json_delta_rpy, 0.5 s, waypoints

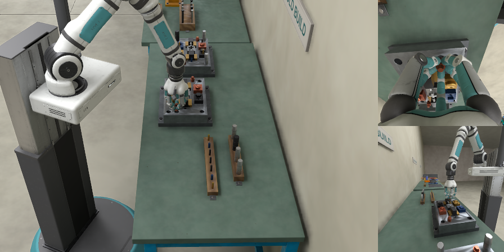R 342 364 955, 0 2 -100, -83 56 2, 13, tips 0 -15 145, 13 -4 146, 8 11 146, -9 12 146, -15 -4 146. Base. Camera 1019 -1078 2164, -30 71 -64, 92 40 1

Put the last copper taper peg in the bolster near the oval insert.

{"arm": {"position": {"x": -0.3, "y": -0.1, "z": -12.9}, "grip": 0.16, "thumb": {"thumb_x": 0.0, "thumb_y": 26.9, "thumb_z": -20.2}, "index": {"index_x": -38.0, "index_y": 12.9, "index_z": -34.5}, "middle": {"middle_x": -22.4, "middle_y": -30.5, "middle_z": -33.4}, "ring": {"ring_x": 23.7, "ring_y": -32.6, "ring_z": -34.7}, "little": {"little_x": 37.9, "little_y": 10.2, "little_z": -33.0}}, "base": {"forward": -0.1, "left": -0.2, "turn_left": 0.0}}
